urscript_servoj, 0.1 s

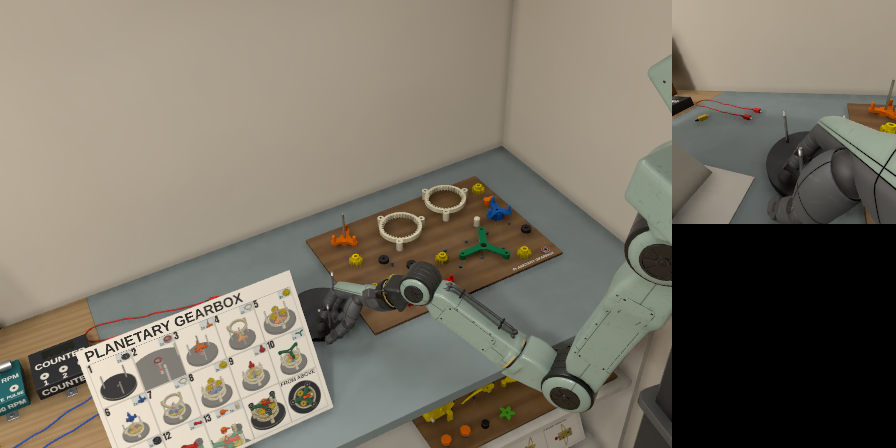R joints -43 9 109 7 -66 47, 483 468 41, -12 63 -77, 98 17 -1, 8, tips 19 39 149, 20 79 151, 8 53 90, -13 49 79. Torso joints 562. Base. Camera -621 694 1271, 75 -18 -64, -30 -95 -8
servoj([-0.7466, 0.1600, 1.8938, 0.1184, -1.1503, 0.8192])
rq_move(237)
set_thumb([0.019, 0.039, 0.149])
set_index([0.020, 0.079, 0.151])
set_middle([0.008, 0.053, 0.090])
set_ring([-0.013, 0.049, 0.079])
set_torso([0.562])
set_base([0.000, 0.000, 0.0000])

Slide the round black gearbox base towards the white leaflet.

servoj([-0.7826, 0.1065, 1.9554, 0.1000, -1.1488, 0.8354])
rq_move(255)
set_index([0.022, 0.063, 0.148])
set_middle([0.008, 0.052, 0.090])
set_base([0.000, 0.000, 0.0002])
